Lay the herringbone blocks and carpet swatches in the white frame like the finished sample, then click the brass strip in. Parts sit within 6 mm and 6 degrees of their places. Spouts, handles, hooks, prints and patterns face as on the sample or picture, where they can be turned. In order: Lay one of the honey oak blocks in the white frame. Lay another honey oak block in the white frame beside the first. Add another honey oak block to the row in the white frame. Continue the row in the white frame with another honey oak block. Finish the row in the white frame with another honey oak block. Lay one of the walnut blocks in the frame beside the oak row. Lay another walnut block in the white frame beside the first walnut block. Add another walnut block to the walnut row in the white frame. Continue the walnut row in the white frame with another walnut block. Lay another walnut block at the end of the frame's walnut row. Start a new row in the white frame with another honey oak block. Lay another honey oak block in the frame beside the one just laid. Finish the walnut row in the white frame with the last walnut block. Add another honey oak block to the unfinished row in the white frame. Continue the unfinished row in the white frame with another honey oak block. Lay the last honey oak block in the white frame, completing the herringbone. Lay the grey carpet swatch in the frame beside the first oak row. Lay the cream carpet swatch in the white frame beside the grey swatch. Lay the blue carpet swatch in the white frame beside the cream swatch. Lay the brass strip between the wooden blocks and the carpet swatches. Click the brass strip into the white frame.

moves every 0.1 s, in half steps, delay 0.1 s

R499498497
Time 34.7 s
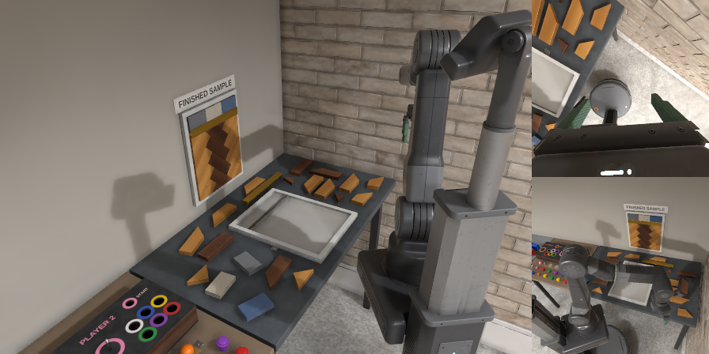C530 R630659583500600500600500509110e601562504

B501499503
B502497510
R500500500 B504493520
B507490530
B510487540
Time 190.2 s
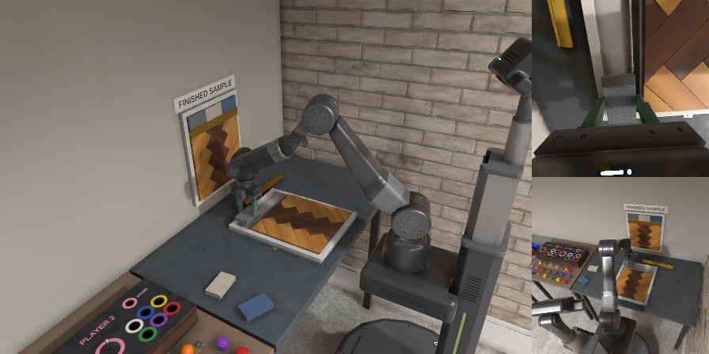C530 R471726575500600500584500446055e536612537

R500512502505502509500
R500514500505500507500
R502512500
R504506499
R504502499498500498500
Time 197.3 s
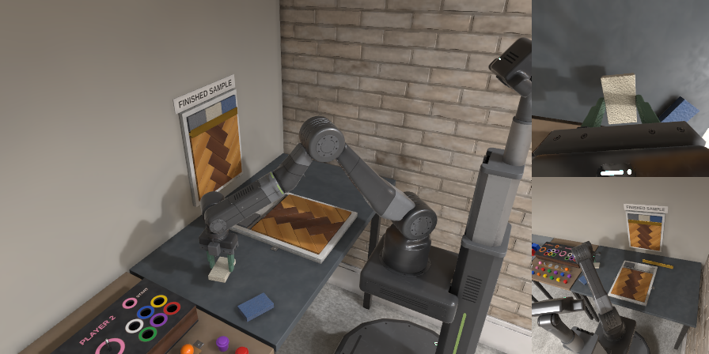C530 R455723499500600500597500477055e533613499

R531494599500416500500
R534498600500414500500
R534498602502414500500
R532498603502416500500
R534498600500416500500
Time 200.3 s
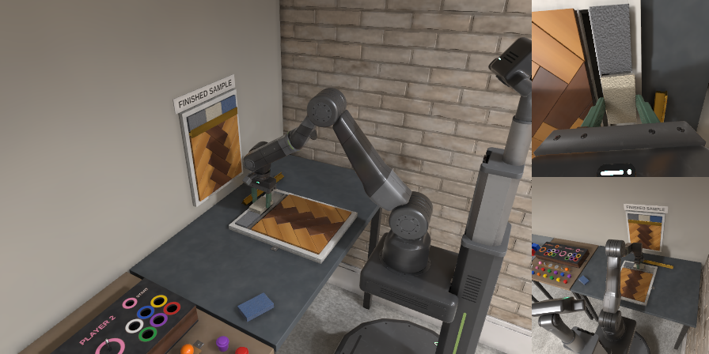C530 R484730595494600503416493554055e541611548

R502502498497500494500
R500504500492500489500
R498510498493500491500
R497512496497500496510
R499508496502500500508
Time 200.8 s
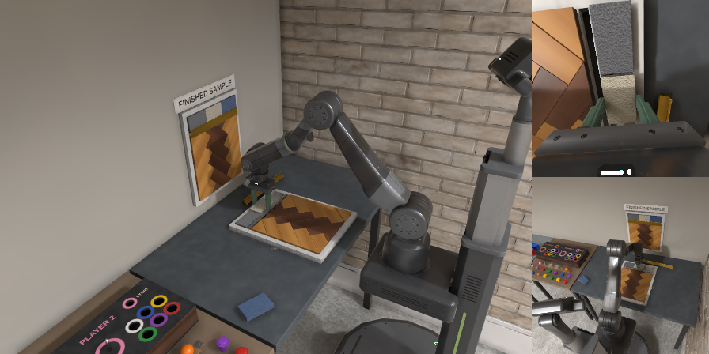C530 R484732595500600499416500554055e539614549

hold
hold
hold
hold
hold
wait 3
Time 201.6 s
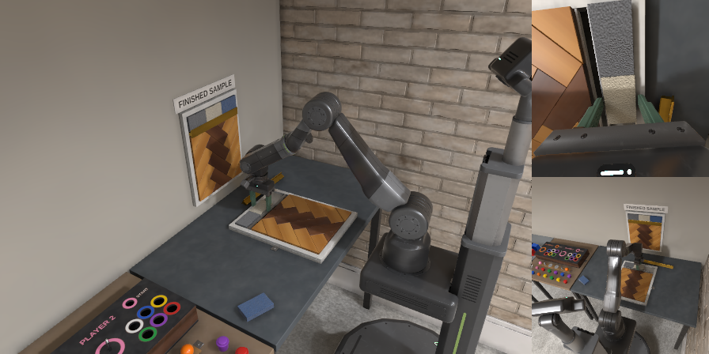C530 R483733595500600500416500554063e538614549

R500500498
hold
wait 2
R502478500
R501460496500500500506
R501458476500502500500
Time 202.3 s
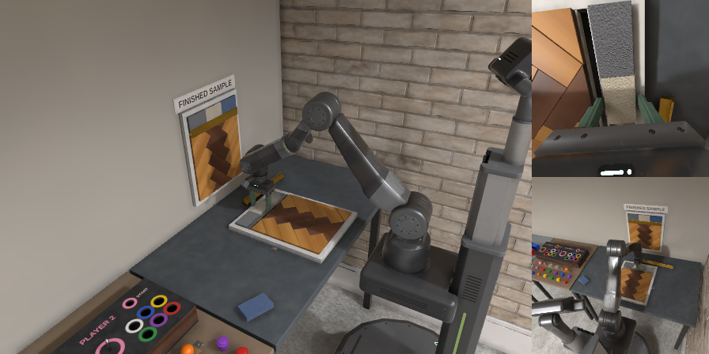C530 R483731595500600500416500554063e539614549

R500466452500504500500
R497474420500506500500
R496482392500510500500
R496490375500512500500
R497496371500512500500
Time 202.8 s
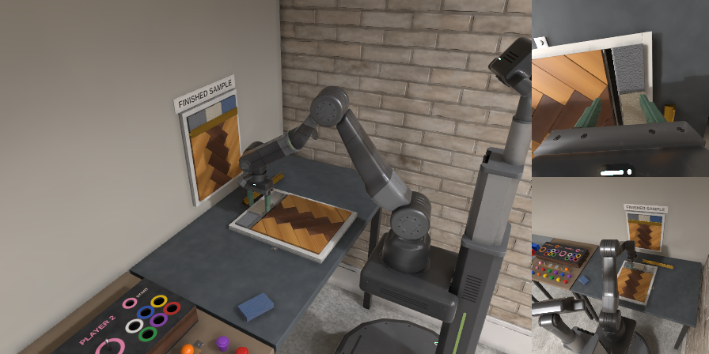C530 R482723577500600500419500559069e543606538

R497498371498510500500
R495498374498510500500
R495500374500512500500
R495500374500512500500
R495498374498510500500
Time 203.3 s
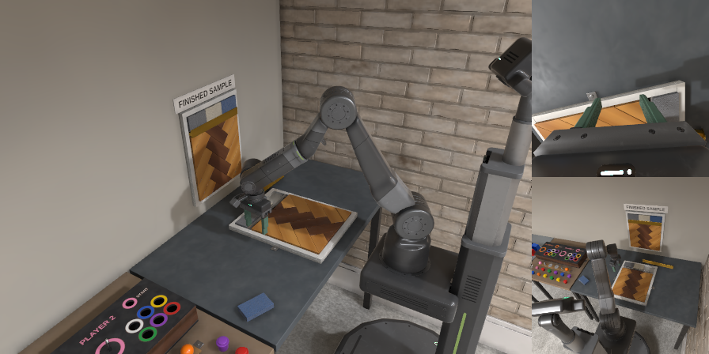C530 R481723542500600501426499567069e546602520

R495498374498510500500
R497498373498512500500
R497498373498512500500
R495498374498512500500
R495500374498510500500
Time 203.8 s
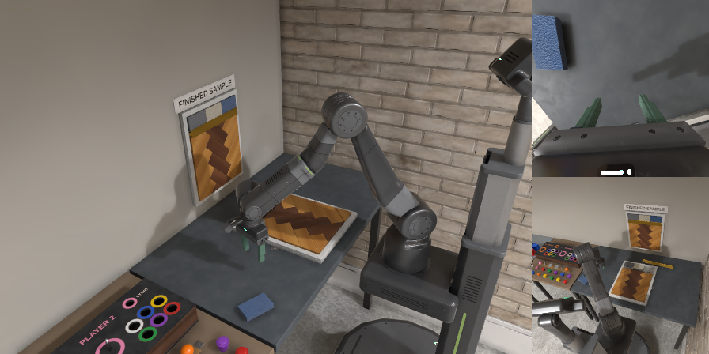C530 R479723506500600500434500575069e547601503

R496506375500510500500
R496512377500512500500
R497518387498510500500
R498522406498508500500
R498520440498506500500
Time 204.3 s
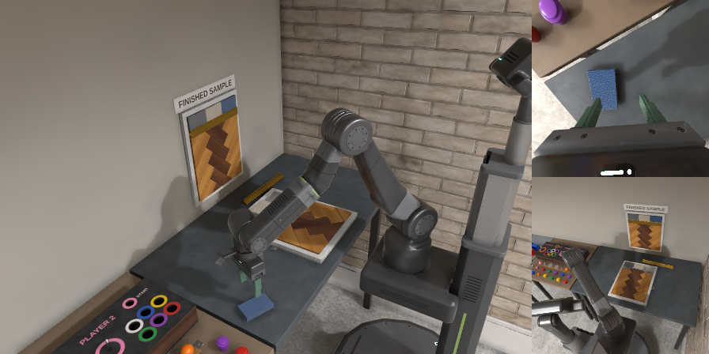C530 R477725472500600501442499582069e546606486

R500514470
R501508490
R502504498
hold
hold
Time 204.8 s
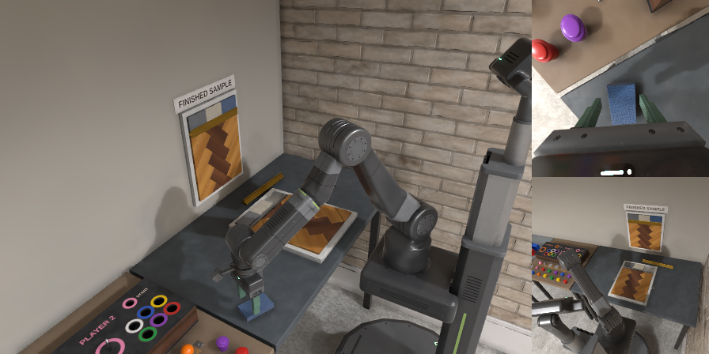C530 R477729462500600500445500583069e544609481

hold
R500498502
R500500502
R501510504
R501520506
R501524504
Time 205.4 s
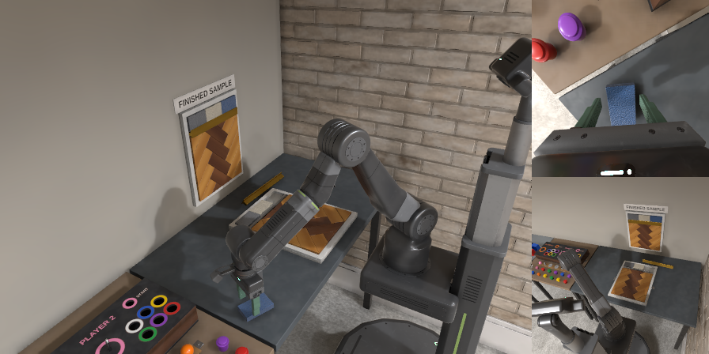C530 R477731463500600500444500583069e544610481

R500520502
R502510502
hold
hold
R502498500500502500482
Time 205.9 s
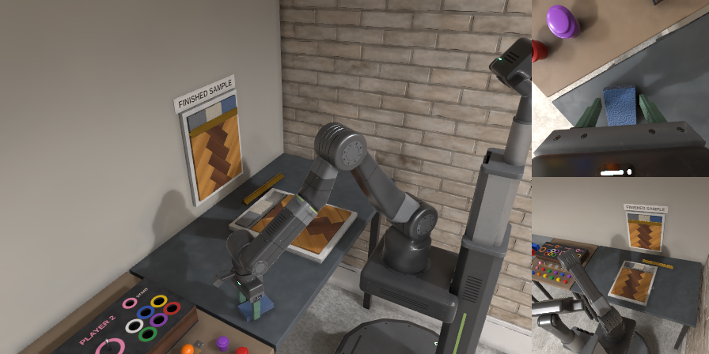C530 R477735463500600500444500583069e542612480

hold
hold
hold
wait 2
R500498502500500500495
hold
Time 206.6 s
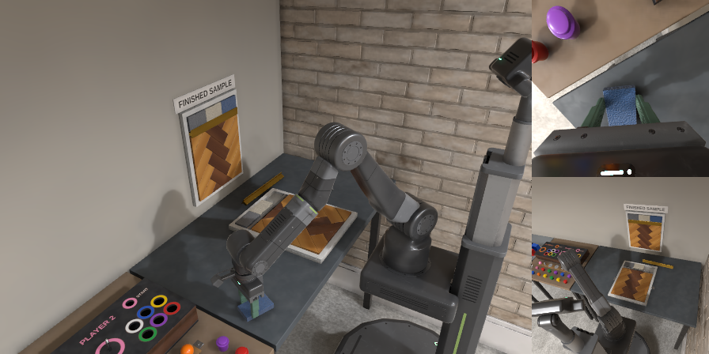C530 R477735463500600500445500584055e542612480

hold
hold
R502476500
R503452504
R505446524500498500500
R507452550500496500500
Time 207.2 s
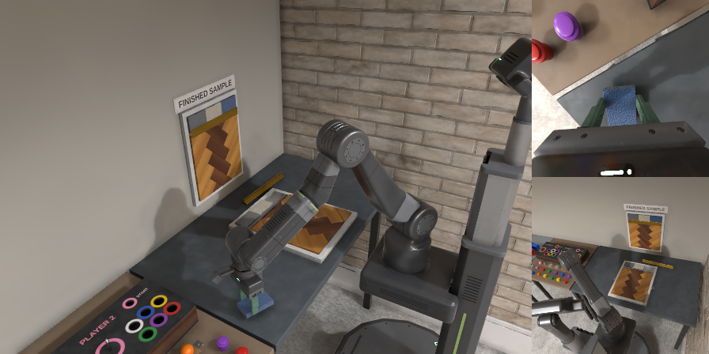C530 R477730463500600500445500584055e544609481

R511462583500492500500
R514474609500490500500
R516486623500490500500
R515496627500490500500
R515500629502490500500
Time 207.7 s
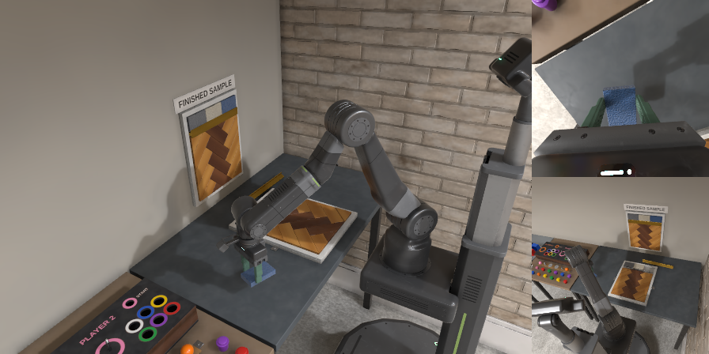C530 R480721488500600499439501579055e549602495

R517498629502490500500
R517498629502490500500
R517500629502490500500
R515498629500490500500
R517498629500490500500
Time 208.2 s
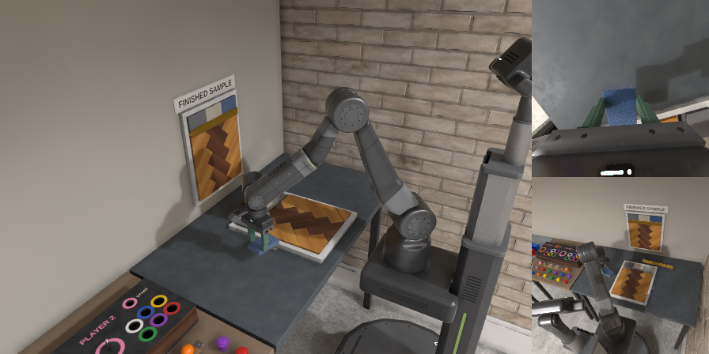C530 R484721523501600500432501573055e550599512

R517498629502490502500
R515498627502490502500
R515498627502490500500
R515500629502490500500
R517498629502490500500
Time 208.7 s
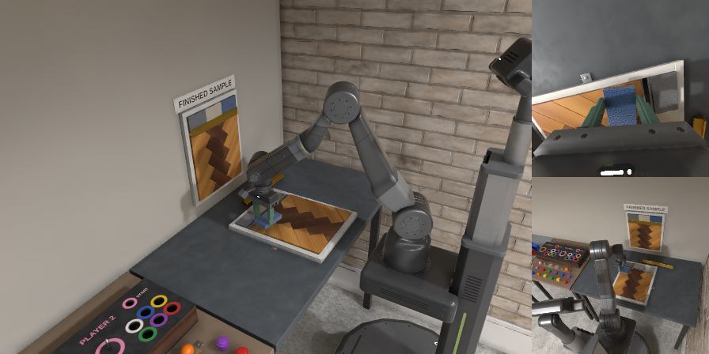C530 R488721559500600499425501566055e549600528

R517498627502490500500
R515504627500490500500
R515508625500490500500
R515512613502492500500
R513514595502494500500
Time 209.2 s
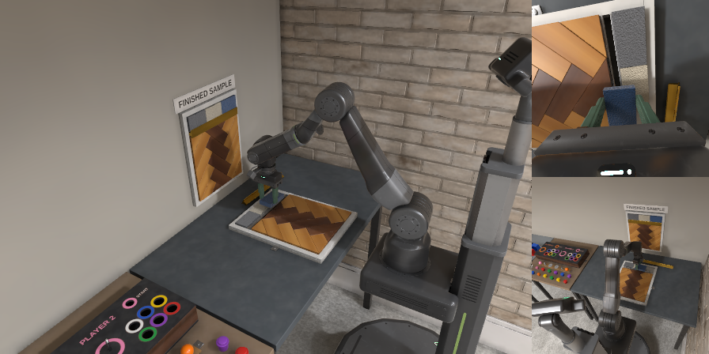C530 R492722595500600499419501558055e547607547

R508512561502496500500
R506510529502496502500
R503504510
R500502500500500500500
hold
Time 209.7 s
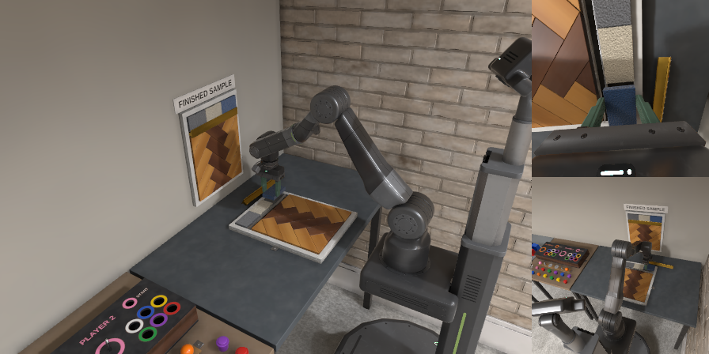C530 R494726610500600500416500554055e545612556

hold
hold
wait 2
R500506500505500505500
R500512502507500509500
R502514500505500507500
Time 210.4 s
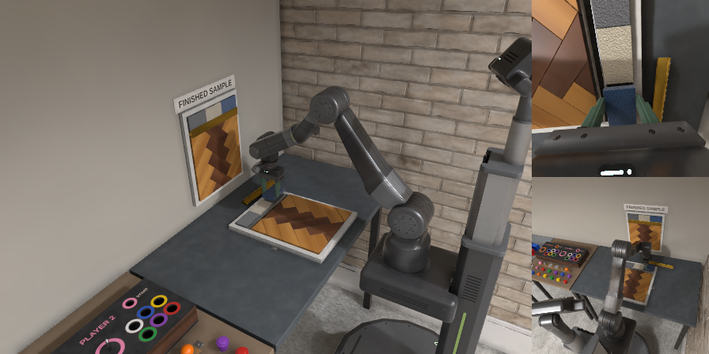C530 R493727610499600501416498555055e545612556

R502512498503500506500
R501508496503500504500
R501504494
R499504494497502492500
R500504498492502487500
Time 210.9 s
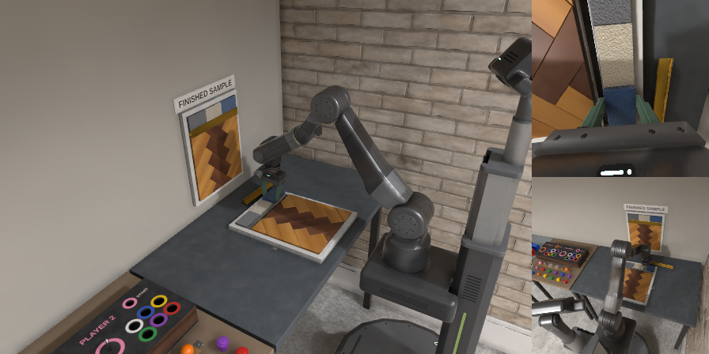C530 R493730610494600504416493554055e545611555

R500510500493500491500
R502512500498500498510
R502508500500500500507
hold
hold
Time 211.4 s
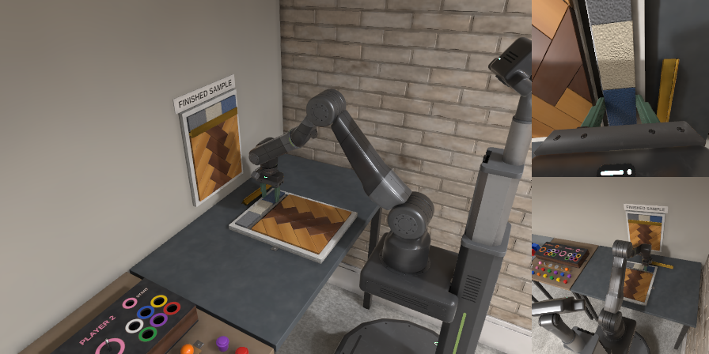C530 R493732610500600500417500555055e542615557

hold
hold
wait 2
R502478498
R500462502
R501464520
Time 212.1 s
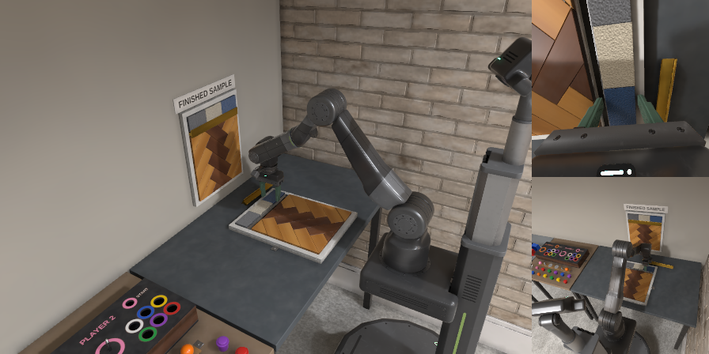C530 R493729610500600500417500555062e543614557

R500478542500502500484
R500494573
R499506597500504500500
R500510603
R500508593500504502500
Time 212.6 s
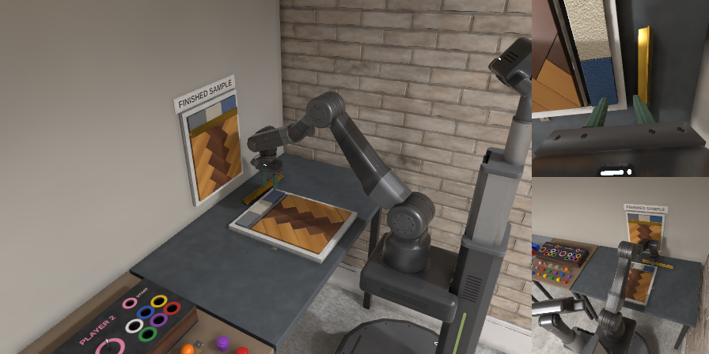C530 R492727628501600500418501557046e543619565

R500506561
R500504530
R499502510
R500502502
R502510498
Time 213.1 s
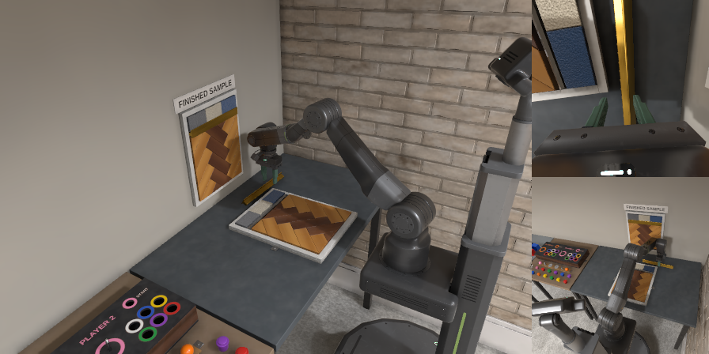C530 R492729640500600500419500558046e541627574

R502518498
R502516498
R503508496
R509500493
R511494490
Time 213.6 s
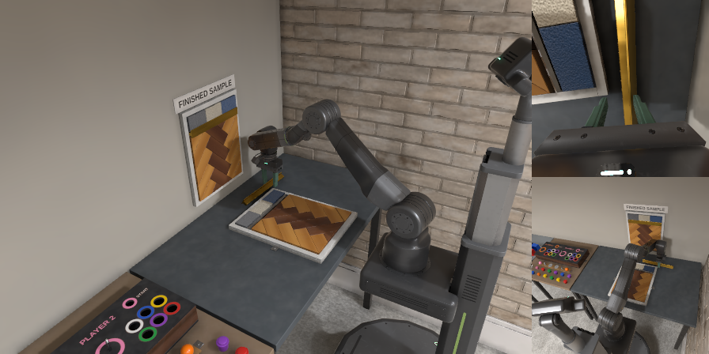C530 R493732640500600500419500558046e541629574

R513494490
R511496490
R511496490
R509496493
R509498493
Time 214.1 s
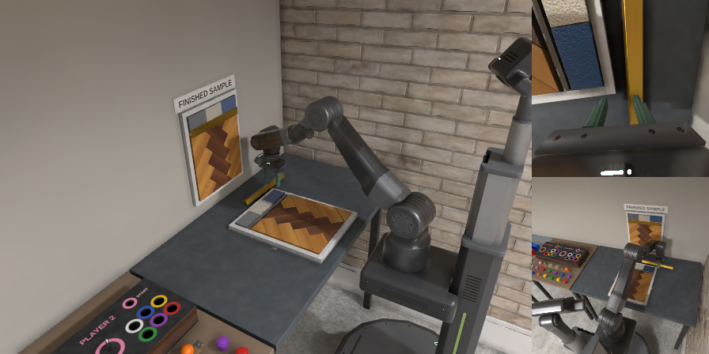C530 R496731638500600500419500558046e543626573

R511498490
R511500490
R509500493
R509500493
R507498495
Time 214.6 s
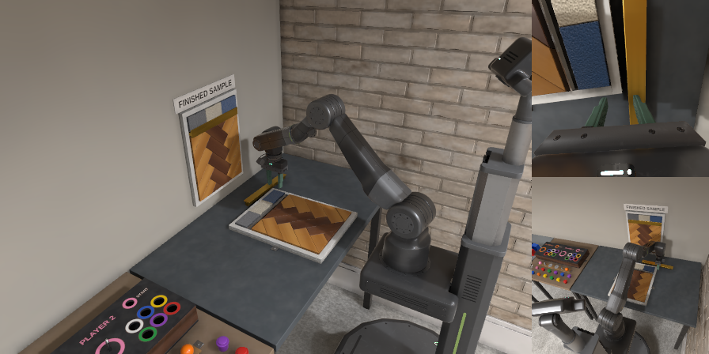C530 R498732636500600500419500558046e544624572

R502490498
R494484503
R483484510
R476486517
R476492515
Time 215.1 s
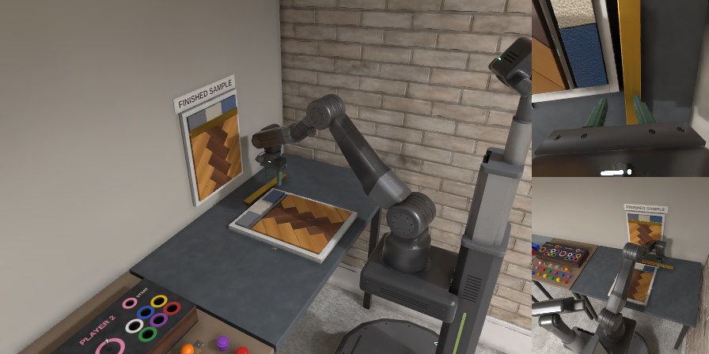C530 R496729638500600500419500558046e544624572

R481496511
R491498505
hold
hold
R498510500500500500497
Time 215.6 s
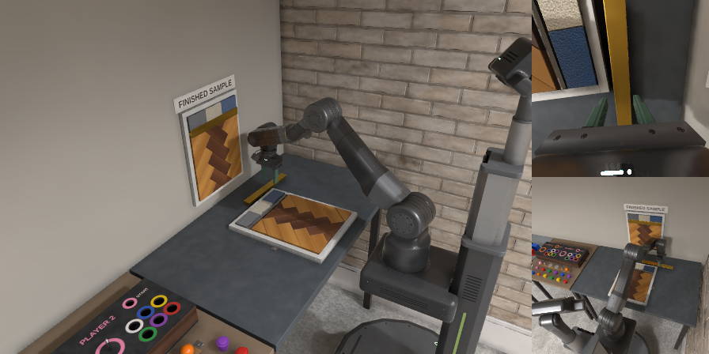C530 R493728640500600500419500558046e542627574

R496520503
R498522502
R500518500
R502510498
hold
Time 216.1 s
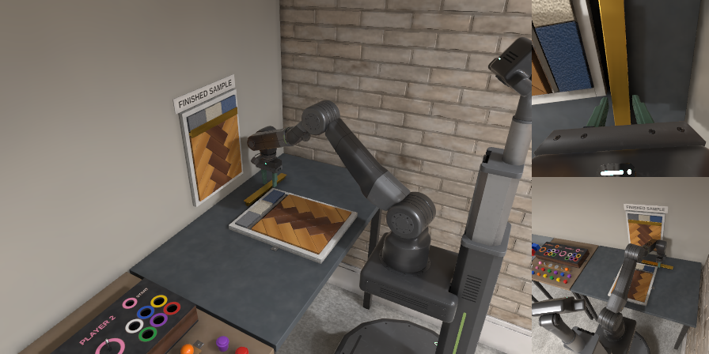C530 R492733641500600500419500558043e540630575

hold
R500498498500500500481
hold
hold
hold
hold
R502498498500500500490
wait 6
R500474498
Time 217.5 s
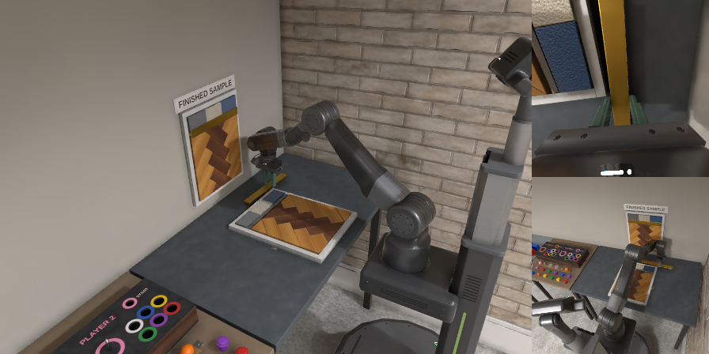C530 R492733640500600499419501558031e540630575

R501452494
R503444475
R504450451
R505460419500498500500
R508474390500496500500
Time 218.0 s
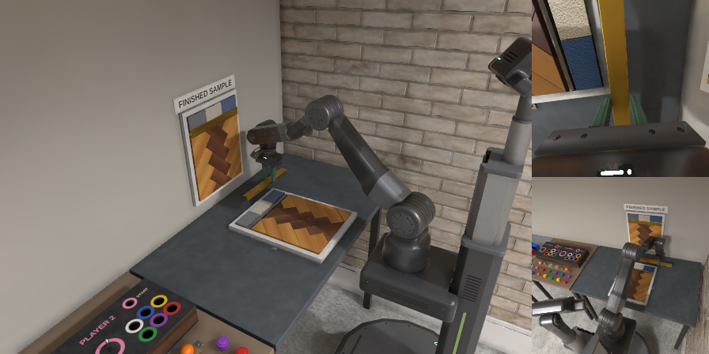C530 R492723635500600500419500558031e543622570

R510490378500494500500
R510504376500494500500
R507512388
R507512404498498500500
R506510437498498500500
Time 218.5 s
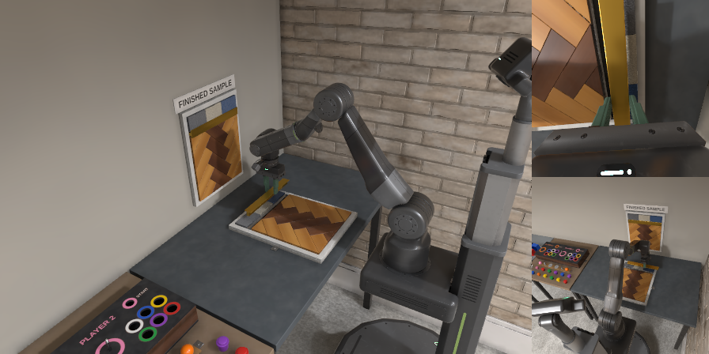C530 R494722604500600501416500555031e548608551

R504508469
R503506490
hold
R502498500500498500500
R502498500
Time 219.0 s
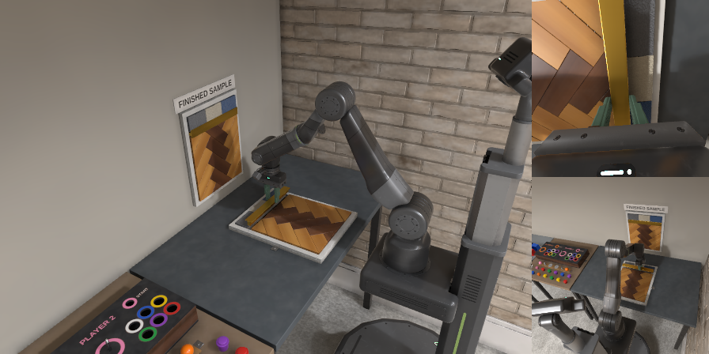C530 R495724595500600500416500554031e548606547

hold
hold
R498504498498502502500
R496512497496502503500
R498516498496500503500
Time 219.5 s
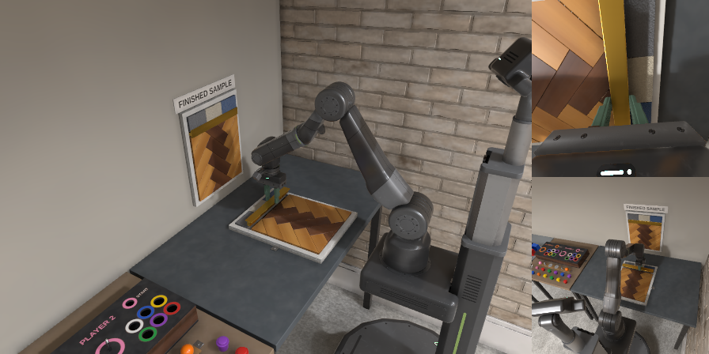C530 R495725594500600499416500554031e548606547

R500514500496500503500
R504508503
R507502505
R504502503502500500500
R502504500504500497500
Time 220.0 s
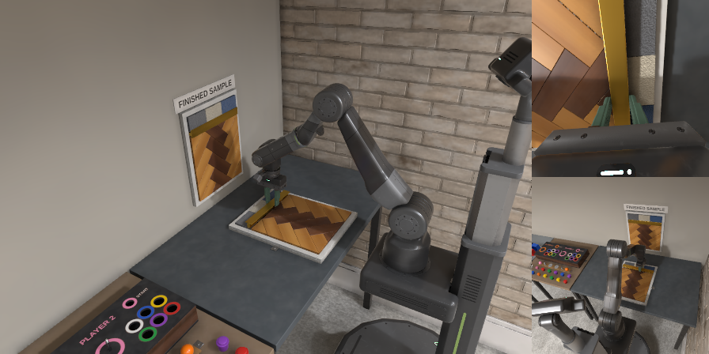C530 R495729595498600497416500554031e546608549

R500508498504500497500
R500510498504500497510
R500506498502500500509
hold
hold
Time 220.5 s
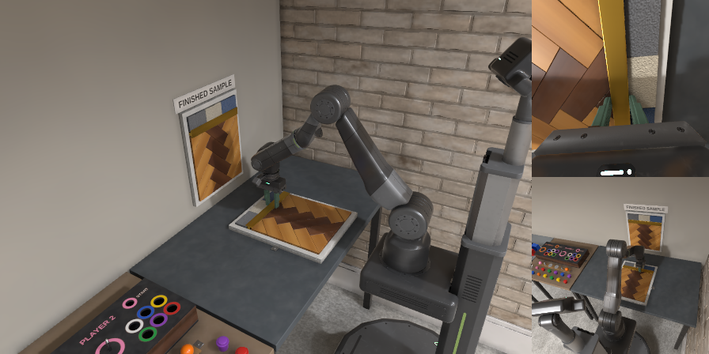C530 R495731595500600500416501554039e545609549

hold
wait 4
R489488477
R479482460500500500473
R484486470
hold
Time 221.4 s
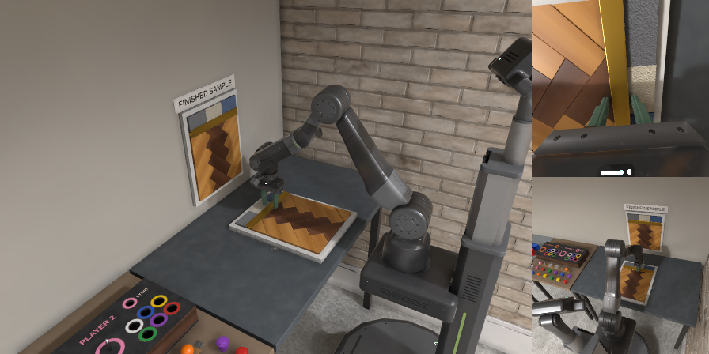C530 R492729591500600500416500554040e544608546

hold
hold
hold
hold
R502504500
R502508500
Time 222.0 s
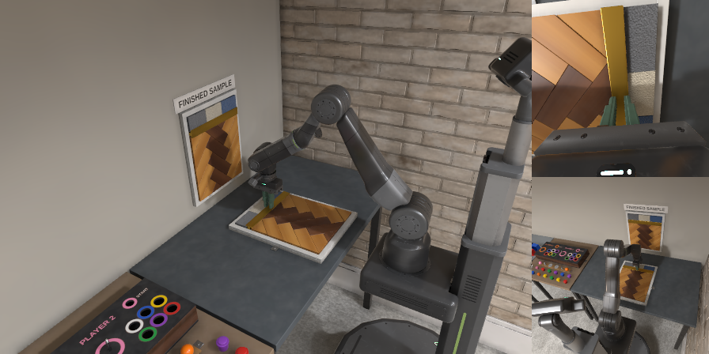C530 R491728590500600500416500554013e544608545

R502514500
R500516498
R500520498
R502528498
R502532498
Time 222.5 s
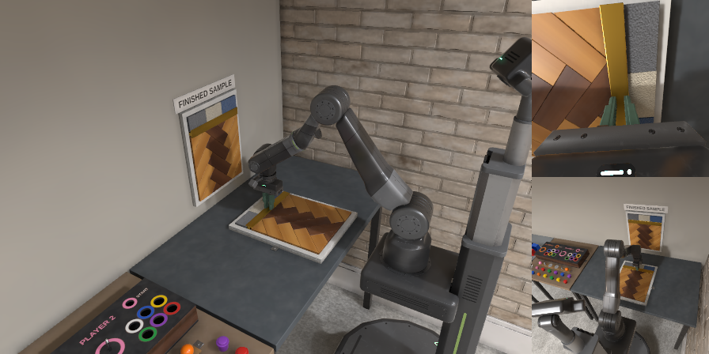C530 R491730590500600500416500554013e543609546

R500532498
R500532498
hold
hold
R500520498
R500508498
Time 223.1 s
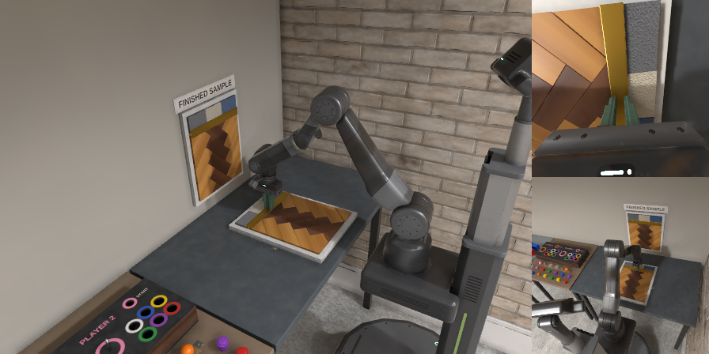C530 R492730590500600500416500554013e543609546

R500498498
R500490498500500500529
R500488498
hold
hold
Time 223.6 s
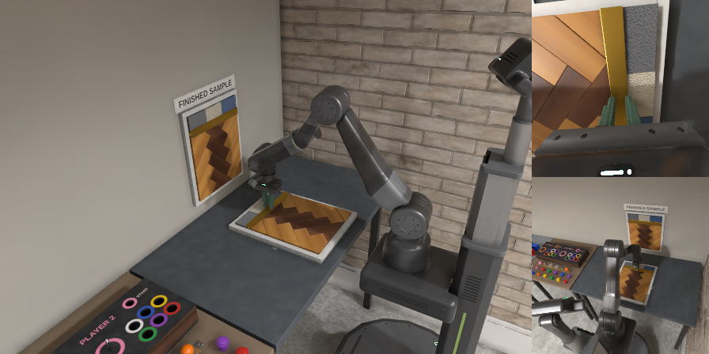C530 R491729589500600500416500554028e544608545

R502498500
hold
R502500500
R502508500
R502514500500500500485
R502510500
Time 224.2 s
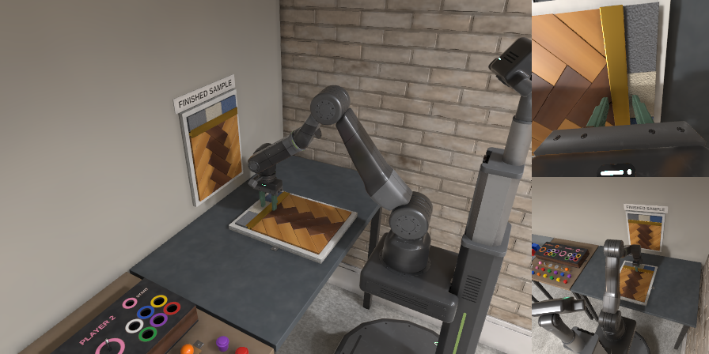C530 R491730590500600500416501554042e544608546

hold
hold
hold
hold
R502498500500500500494
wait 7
R502496500
hold
hold
R502496502500500500513
hold
R502498500
hold
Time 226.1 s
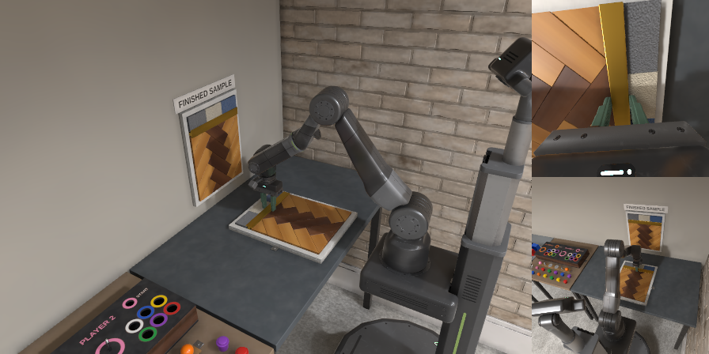C530 R491731590501600500416501554032e543609546

hold
hold
R502488500
R502472500
R506448497500500502515
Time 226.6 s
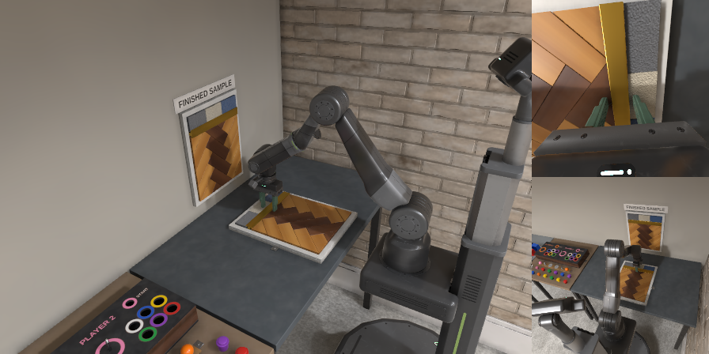C530 R492730590501600500416501554045e544608546

R511424492
R519408487
R526406482
R530416482
R528432482
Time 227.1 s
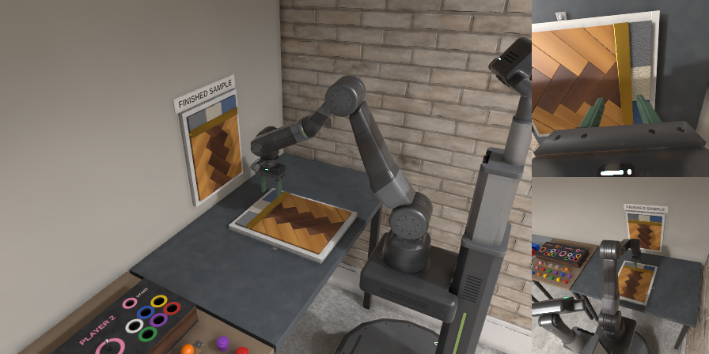C530 R495709587500600500416500554060e556599540

R520454487
R513474492
R507488495
hold
hold
